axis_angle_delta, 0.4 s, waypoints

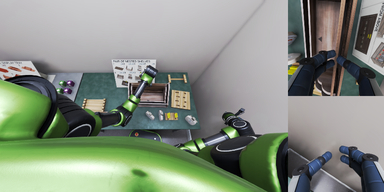R 369 -574 270, 34 -72 -61, -66 -64 39, 16, tips 0 -17 145, 12 16 146, -12 16 146. L 561 66 190, -10 -2 -100, 98 19 -10, 1, tips 0 10 145, 12 -8 147, -12 -9 146. Base. Camera 92 12 941, 41 9 -91, 21 -98 0

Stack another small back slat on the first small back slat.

right position: 0.0 0.0 0.0; gripper: 1.6; thumb: 0.0 0.1 0.1; index: 0.0 0.0 0.0; middle: 0.0 0.0 0.0
left position: -0.8 -0.2 -0.1; rotation: 0.12 -0.99 -0.10 5.0; gripper: 0.0; thumb: 0.0 -1.7 -0.8; index: 0.0 1.9 -0.9; middle: 0.0 1.7 -0.8
base: 0.0 0.0 0.0
